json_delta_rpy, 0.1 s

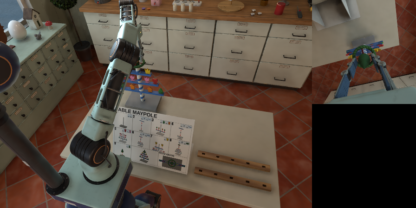R 645 60 370, 0 -1 -100, 0 100 -1, 52. Base. Camera -293 -397 1065, 64 25 -72, 29 -95 -8

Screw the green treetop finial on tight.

{"arm": {"position": {"x": -0.8, "y": -0.3, "z": 0.0}, "rotation": {"roll": -0.1, "pitch": -0.1, "yaw": 0.2}, "grip": 0.09}}
